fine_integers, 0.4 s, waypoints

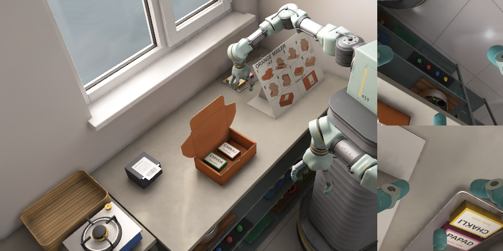R 272 -640 85, -17 -9 -98, 29 -96 4, 75, tips 0 -46 146, 40 23 147, -39 22 146. L 414 84 223, 0 0 -100, -1 100 0, 113, tips 0 65 147, 56 -32 146, -56 -32 146. Base. Camera 1010 659 1291, -21 -68 -70, -90 41 -13
27232,-64038,8497,30322,4471,-2760,7543,0,-4623,14644,3964,2261,14650,-3930,2249,14621,41436,8379,22302,163,-31408,35,11280,0,6464,14670,5564,-3203,14643,-5558,-3244,14631,0,0,0

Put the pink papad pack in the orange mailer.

18438,-77911,6552,31101,4389,-19,7588,0,-4627,14710,3999,2270,14653,-3983,2251,14634,41458,8392,22289,165,-31404,39,11307,0,6482,14667,5529,-3200,14644,-5562,-3255,14624,19,-10,3
